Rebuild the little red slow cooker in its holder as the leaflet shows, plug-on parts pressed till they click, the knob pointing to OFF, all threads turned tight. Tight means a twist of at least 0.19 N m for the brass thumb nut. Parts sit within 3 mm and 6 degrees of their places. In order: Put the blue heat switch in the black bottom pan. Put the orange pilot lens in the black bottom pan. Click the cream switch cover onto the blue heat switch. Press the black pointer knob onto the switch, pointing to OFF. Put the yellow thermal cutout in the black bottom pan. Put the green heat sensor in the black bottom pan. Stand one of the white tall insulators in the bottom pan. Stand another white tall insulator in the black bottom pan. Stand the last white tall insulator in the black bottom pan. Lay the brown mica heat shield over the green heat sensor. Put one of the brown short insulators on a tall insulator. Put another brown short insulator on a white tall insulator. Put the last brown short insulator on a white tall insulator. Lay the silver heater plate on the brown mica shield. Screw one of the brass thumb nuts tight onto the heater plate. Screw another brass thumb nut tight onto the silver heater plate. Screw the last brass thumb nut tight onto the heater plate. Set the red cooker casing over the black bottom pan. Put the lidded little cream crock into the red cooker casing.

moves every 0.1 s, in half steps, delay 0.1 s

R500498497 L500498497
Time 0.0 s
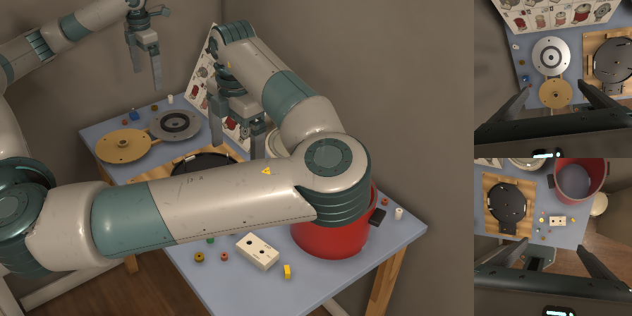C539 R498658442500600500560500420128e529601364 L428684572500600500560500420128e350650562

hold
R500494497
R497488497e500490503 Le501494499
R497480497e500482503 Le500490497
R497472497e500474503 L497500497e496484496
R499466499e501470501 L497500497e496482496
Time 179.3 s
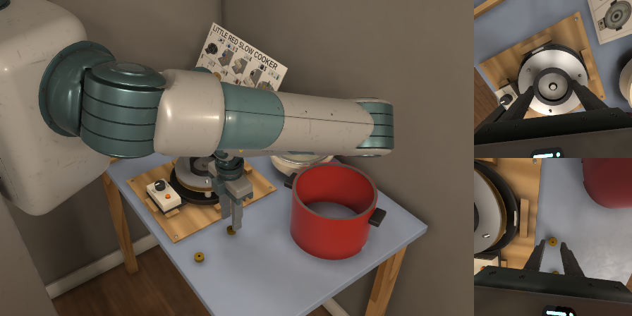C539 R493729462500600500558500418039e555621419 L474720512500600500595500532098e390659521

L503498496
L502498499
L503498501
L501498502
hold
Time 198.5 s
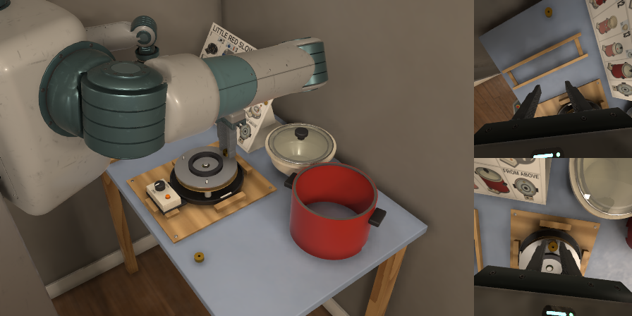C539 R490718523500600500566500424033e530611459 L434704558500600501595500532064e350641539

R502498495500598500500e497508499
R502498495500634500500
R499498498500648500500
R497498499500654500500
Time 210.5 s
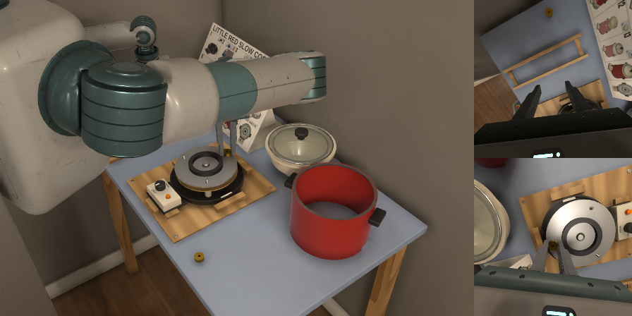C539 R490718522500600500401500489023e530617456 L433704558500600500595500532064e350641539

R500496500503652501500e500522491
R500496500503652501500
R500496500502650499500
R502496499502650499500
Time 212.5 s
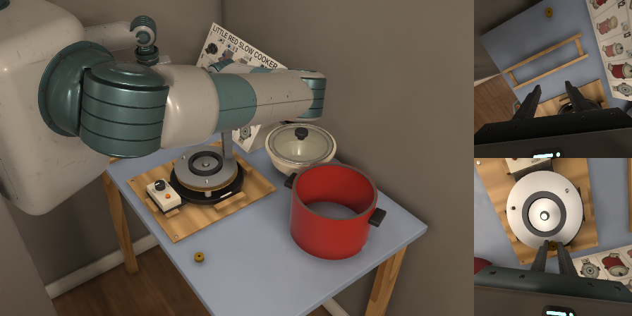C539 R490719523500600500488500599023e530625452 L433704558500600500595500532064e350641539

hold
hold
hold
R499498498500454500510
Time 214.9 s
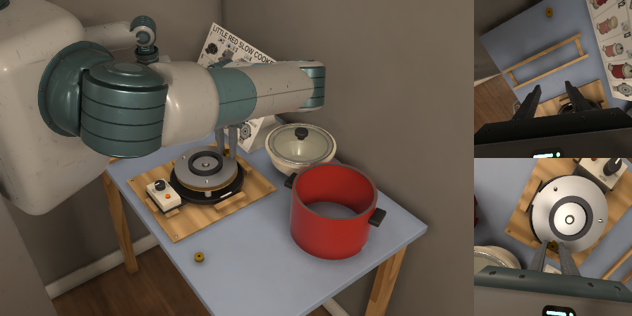C539 R490719523501600500413500549029e530620455 L433704558500600500595500532064e350641539

R501496497501634502500
R499496498501648502500
R499496498500638500500
R499496498500562500500
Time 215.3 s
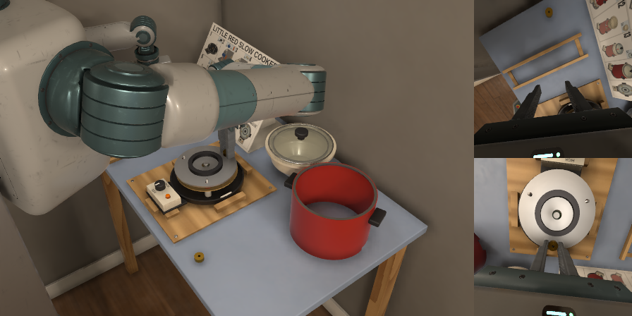C539 R490719523500600500454500589025e530622453 L433704558500600500595500532064e350641539

R499496498500474500510
R499496498500402500505
R500498496500366500500
R500498496500352500500
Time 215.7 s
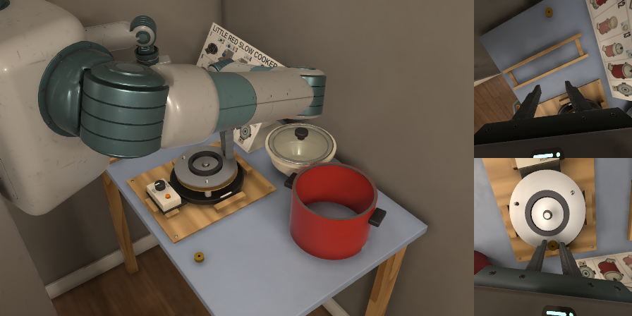C539 R490719523500600500464500593029e530623453 L433704558500600501595500532064e350641539

R502498495500362500500
R501498497500438500500e497488508
R501498497500528500486
R501498497501600502500
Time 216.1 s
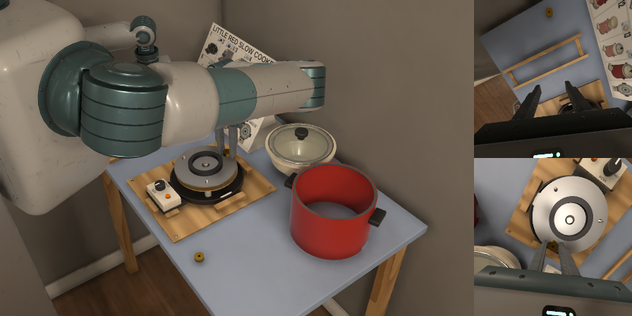C539 R490719523500600500413500548030e530620455 L433704558500600500595500532064e350641539

R501498497501634502500
R501498497500648500500
R501498497500636500500
R501498497500562500500
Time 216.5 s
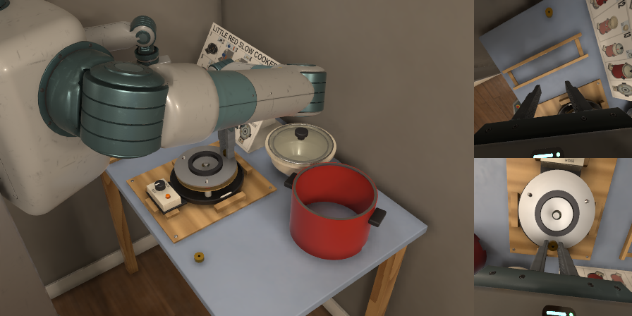C539 R490719523500600500446500584025e530623453 L433704558500600500595500532064e350641539

R501498497500474500510e496492506
R501498497500402500505
R499498498500366500500
R499498498500352500500
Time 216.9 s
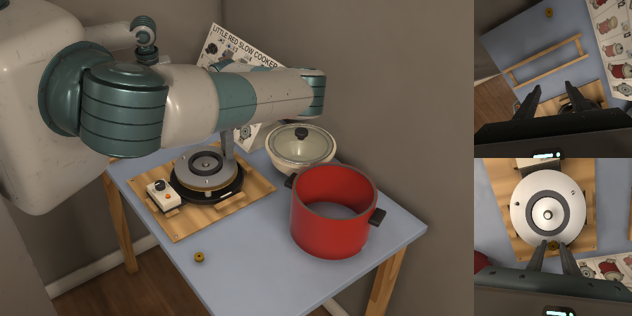C539 R490719523500600500463500593033e530623453 L433704558500600501595500532064e350641539

R501496497500364500500
R500498496500438500500
R500498496501528502486
R501498497501598502500
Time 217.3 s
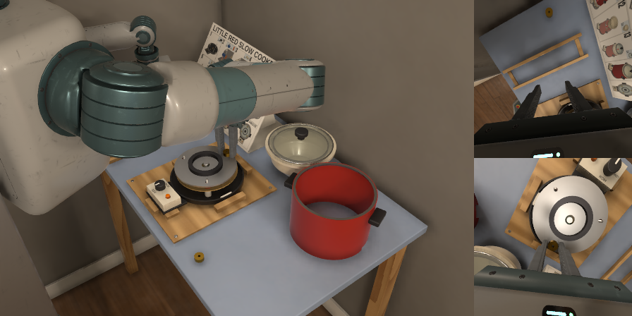C539 R490719523500600500413501549030e530620455 L433704558500600500595500532064e350641539

R501498497500636500500e496520493
R501498497500648500500
R499498498502644499500
R501498497500458500500
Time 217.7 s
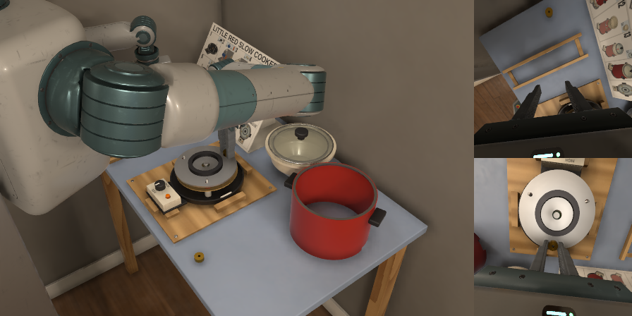C539 R490719523500600500445500584025e530622453 L433704558500600500595500532064e350641539

hold
hold
hold
hold
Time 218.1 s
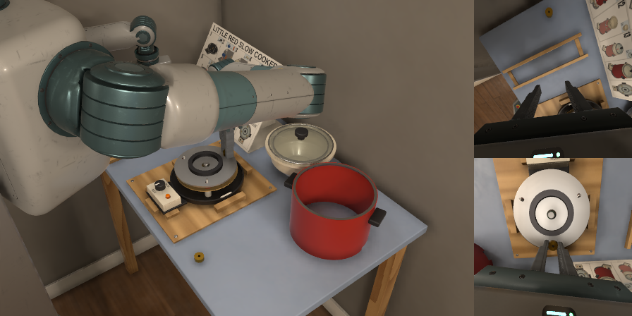C539 R490719523500600500460500592023e530622453 L433704558500600501595500532064e350641539

hold
hold
R500498496500502500500
R500498496500508500500
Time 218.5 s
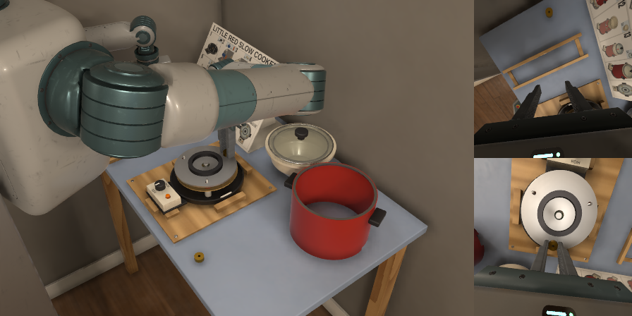C539 R490719523500600500439500580023e530622454 L433704558500600500595500532064e350641539

R500498496500512500500
R500498496500516500500
hold
hold
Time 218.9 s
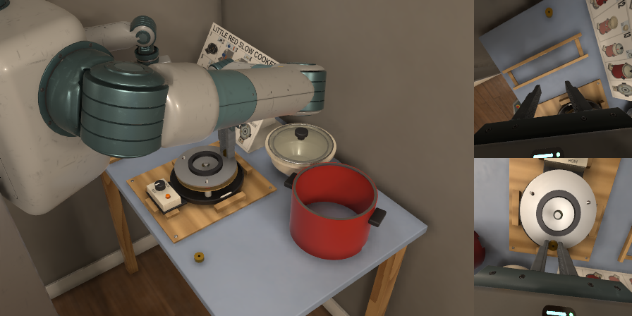C539 R490719523500600500443500582023e530622454 L433704558500600500595500532064e350641539

hold
hold
hold
R501498497500464500510
R501498497500426500507
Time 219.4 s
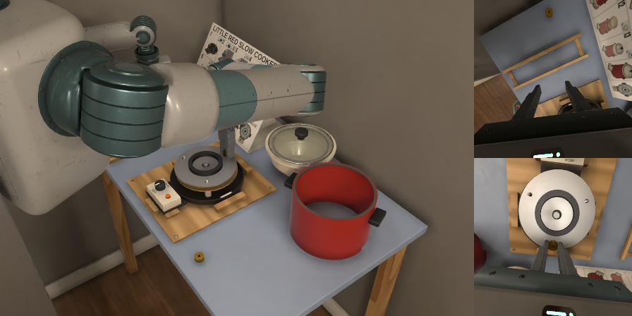C539 R490719523500600500446500584023e530622454 L433704558500600500595500532064e350641539

R501498497500396500500
R499498498500396500500
R499498498500462500500
R499498498500540500484
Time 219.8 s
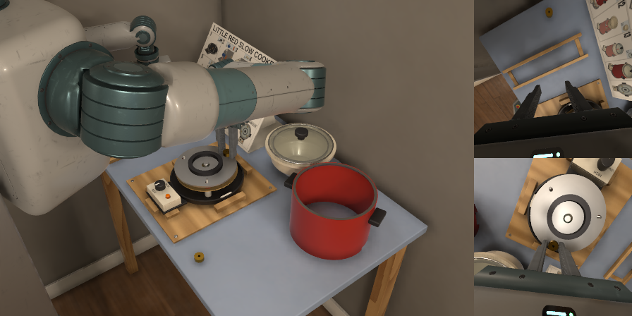C539 R490719523500600500419500559030e530620454 L433704558500600501595500532064e350641539

R501498497500604500500
R501498497501636502500
R501498497500650500500
R501498497500644500500
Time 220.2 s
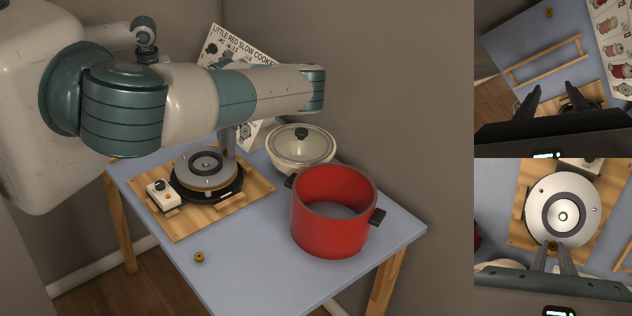C539 R490719523500600500437500577025e530622454 L433704558500600500595500532064e350641539

R501498497500594500500
R498498496502534499500
R499498498502486499500e498492505
R499498498500462500500
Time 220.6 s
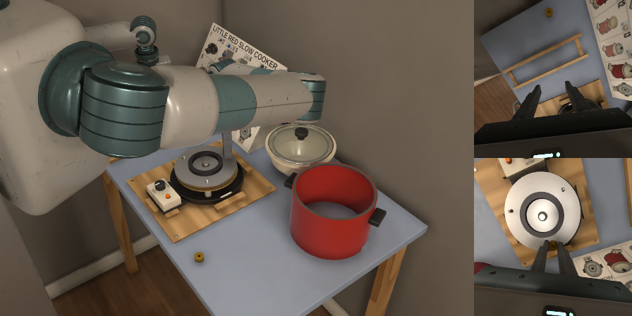C539 R490719523500600500489500599023e530625452 L433704558500600500595500532064e350641539

R499498498500452500500
R501498497500442500510
R501498497500416500507
R501498497500388500500
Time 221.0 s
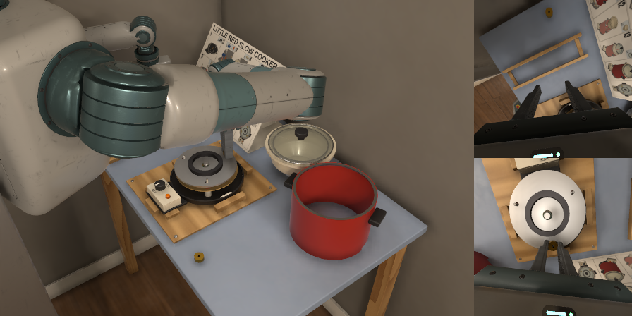C539 R490719523500600500468500595033e530624453 L433704558500600501595500532064e350641539

R501498497500364500500
R500498496500368500500
R498498496501440502500
R500498496501528502484
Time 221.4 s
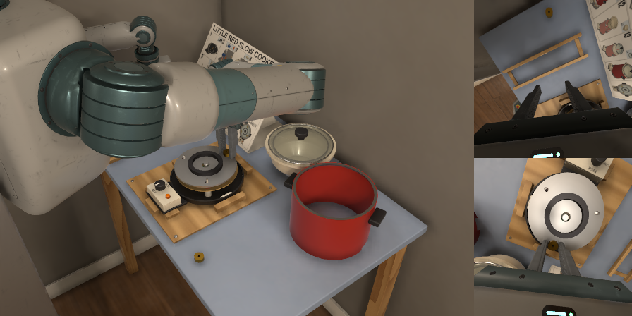C539 R490719523500600500424500565030e530621454 L433704558500600500595500532064e350641539

R501496497500600500500
R501498497500634500500e495518496
R501498497500648500500
R501498497500470500500
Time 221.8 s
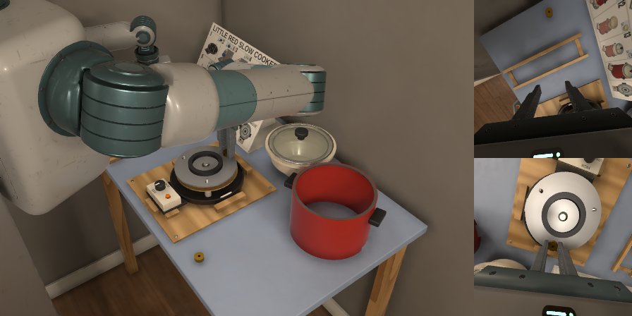C539 R490719523500600500437500577023e530622453 L433704558500600500595500532064e350641539

hold
hold
hold
hold
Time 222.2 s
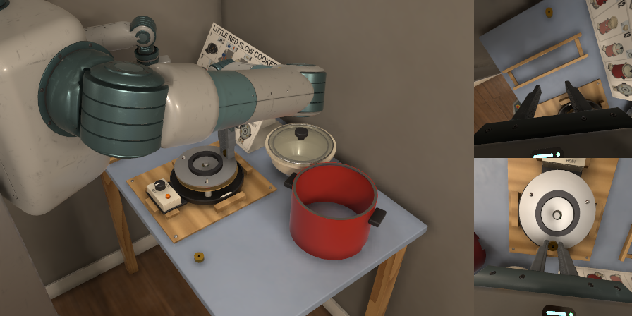C539 R490719523500600500444500583024e530622454 L433704558500600501595500532064e350641539

hold
hold
R500498496500502500500
R500498496500506500500
R500498496500512500500
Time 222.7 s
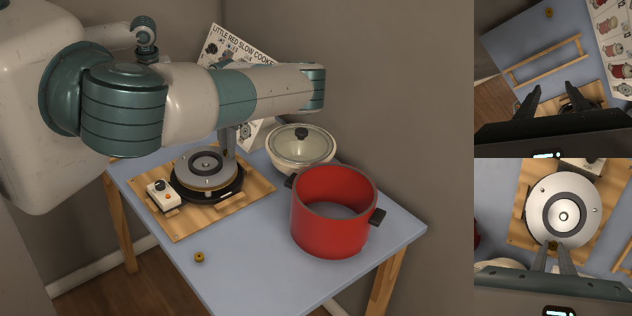C539 R490719523500600500428500570023e530621454 L433704558500600500595500532064e350641539

R500498496500514500500
R500498496500512500500
hold
hold
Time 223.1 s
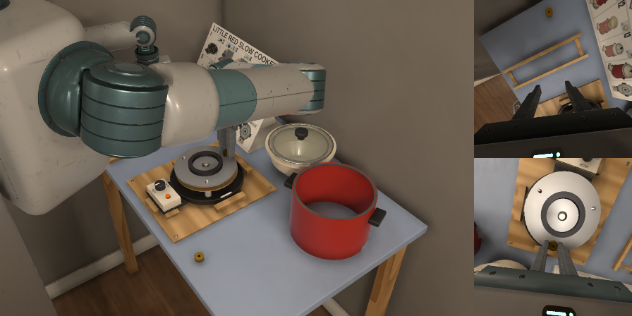C539 R490719523500600500431500573023e530621454 L433704558500600500595500532064e350641539

hold
hold
R500498496500504500510
R500498496500504500509
hold
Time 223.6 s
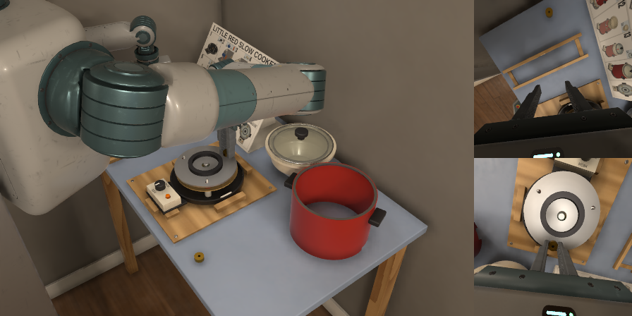C539 R490719523500600500433500574023e530622454 L433704558500600500595500532064e350641539

hold
R499480498500498500500
R499452494
R495430478500488500500
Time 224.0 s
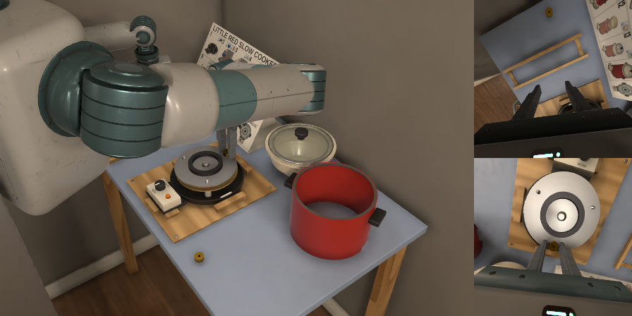C539 R490719522500600500434500575032e530621454 L433704558500600500595500532064e350641539

R492428450500472500500
R485448418500452500500
R480480387500434500500
R475506364500422500508
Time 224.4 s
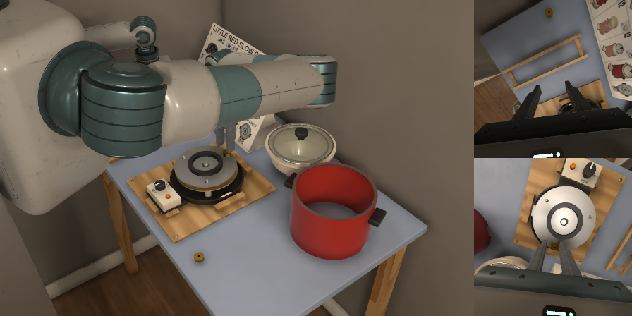C539 R488709517500600500425500566032e536616451 L433704558500600500595500532064e350641539

R472522353500414500500
R469530347498410501500
R469534347498410501500
R470538349498412501500
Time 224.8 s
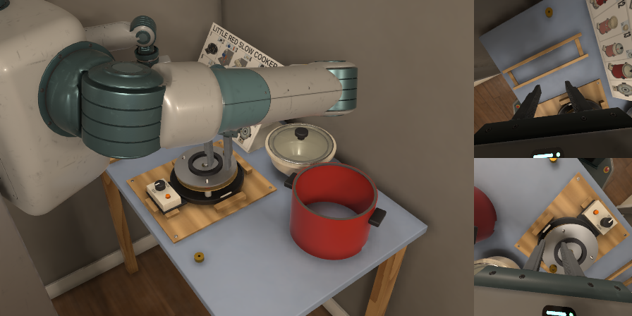C539 R484711496501600501404501528040e544615442 L433704558500600500595500532064e350641539

R470540349498412501500e524512459
R471544351498412501500e519514463
R468544350498412501500e513516469
R469546352498414501500e510522470
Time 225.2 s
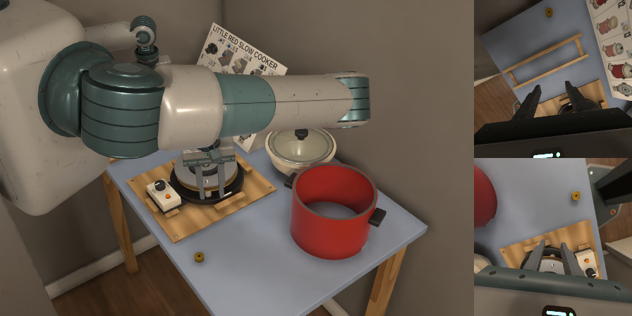C539 R480718473501600501402501480040e548618435 L433704558500600500595500532064e350641539

R471546351498414501500e505530470
R472542362498420501500e504548455
R476536378498428501500e507562438
R480526409498448501500e504560437
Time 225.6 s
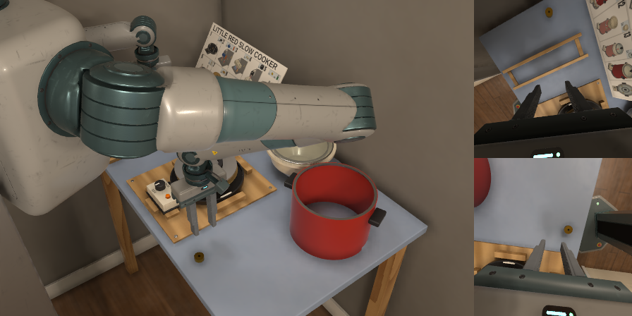C539 R475725451500600501421501438040e549622430 L433704558500600500595500532064e350641539

R489516443500468500500
hold
hold
hold
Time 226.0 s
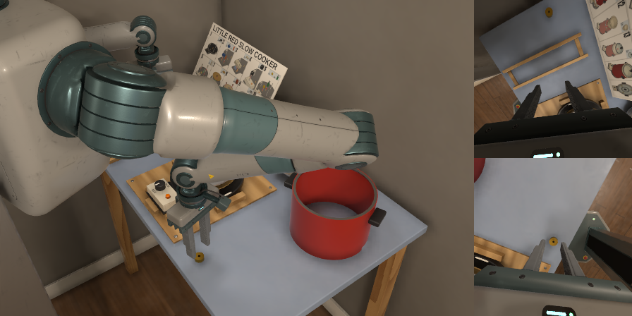C539 R473729439500600500437500422040e549630422 L433704558500600501595500532064e350641539

hold
R499498498
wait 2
R498500501
hold
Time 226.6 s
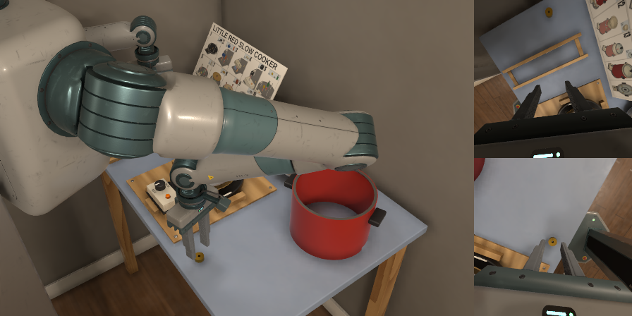C539 R473729439500600500438500422040e549630422 L433704558500600501595500532064e350641539

hold
hold
hold
R501514497
R500528496498500501500
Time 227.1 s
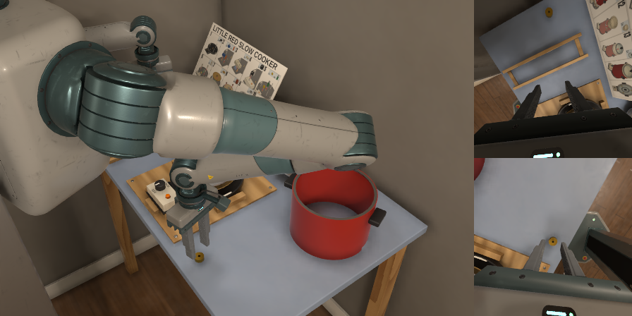C539 R473729440500600500438500422040e549630422 L433704558500600501595500532064e350641539

R500538496
R498538496
R499528498
hold
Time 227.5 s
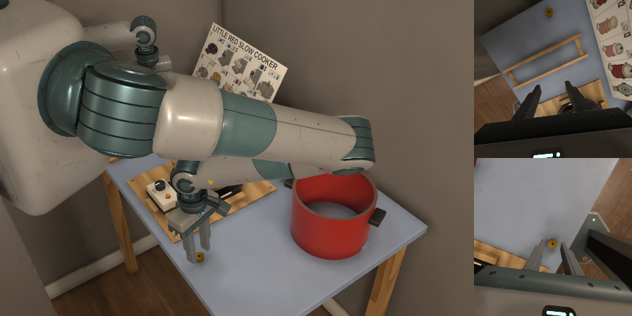C539 R473734439500600499438499422040e548633421 L433704558500600501595500532064e350641539

hold
hold
hold
R499500498500500500460
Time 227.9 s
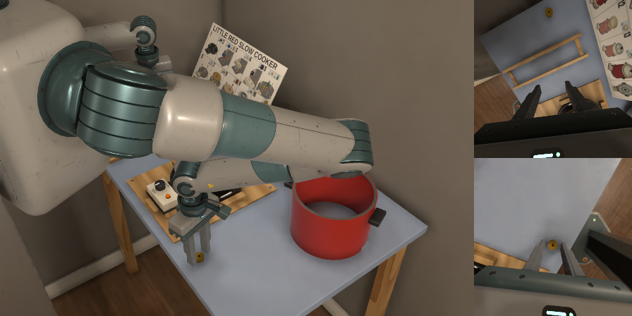C539 R473736440500600499438499422040e548634421 L433704558500600501595500532064e350641539

hold
hold
hold
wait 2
R500468504500496500500
